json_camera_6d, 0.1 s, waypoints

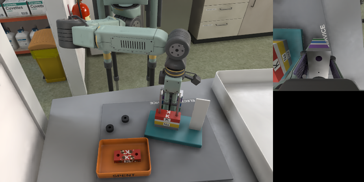R 124 48 736, 2 74 67, 23 -65 72, 31. Base. Camera 559, -2 -74 -67
{"arm": {"position": [0.124, 0.048, 0.736], "rotation": [-0.974, -0.140, 0.180, 0.227, -0.655, 0.721], "gripper": 0.031}, "base": [0.000, 0.000, 0.000]}

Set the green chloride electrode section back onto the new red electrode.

{"arm": {"position": [0.123, 0.037, 0.725], "rotation": [-0.973, -0.139, 0.185, 0.230, -0.656, 0.719], "gripper": 0.020}, "base": [0.000, 0.000, 0.001]}
